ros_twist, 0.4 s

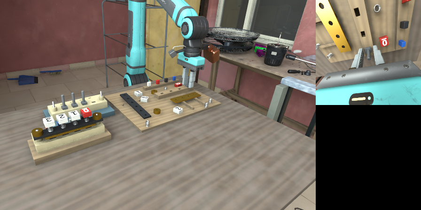R 557 -196 41, 0 0 -100, -97 26 0, 28. Camera 1017 -971 402, -55 69 -47, 77 64 5

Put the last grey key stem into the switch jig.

twist: {linear: {x: 0.000, y: 0.001, z: -0.001}, angular: {x: 0.00, y: 0.00, z: 0.00}}
gripper: {position: 0.000}
